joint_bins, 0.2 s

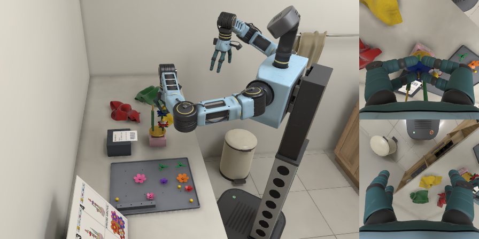R joints 99 24 -63 110 109 -115 2, 345 -51 1189, 0 0 -100, 0 100 0, 112, tips 19 -66 131, 19 66 131, -19 66 131, -19 -66 131. L joints 78 53 -74 102 -96 97 -151, 481 234 1003, 0 1 -100, -95 32 0, 4, tips 19 11 108, 19 -10 108, -19 -11 108, -19 10 108. Torso joints 733. Base. Camera -180 1256 1855, 40 -70 -59, -85 -53 6

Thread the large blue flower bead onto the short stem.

128 128 128 128 128 128 128 255 128 128 128 128 128 128 128 128 128 128 128 128 132 131 132 132 133 134 129 24 128 128 128 128 128 128 128 128 128 128 128 128 128 128 128 128
